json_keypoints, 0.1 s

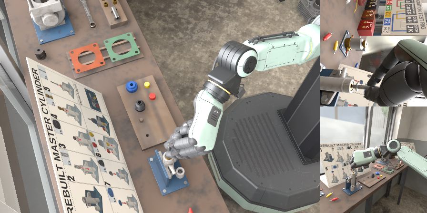R 571 183 168, 75 -7 -65, 18 98 11, 0, tips 20 45 148, 22 67 151, 8 54 76, -13 51 68. Camera 683 504 985, -13 -47 -87, -96 27 -1
{"arm": {"points": [480.9, 190.8, 246.2, 569.6, 172.9, 166.8, 573.3, 192.4, 169.0], "thumb": [19.6, 45.1, 148.4], "index": [21.7, 66.6, 150.8], "middle": [8.4, 54.0, 75.8], "ring": [-13.5, 51.4, 67.6]}}

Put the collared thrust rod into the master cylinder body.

{"arm": {"points": [480.2, 190.8, 242.5, 569.1, 172.8, 163.3, 572.7, 192.4, 165.4], "thumb": [21.4, 55.1, 145.1], "index": [23.4, 55.6, 147.3], "middle": [8.4, 53.2, 76.3], "ring": [-13.4, 50.5, 68.1]}}
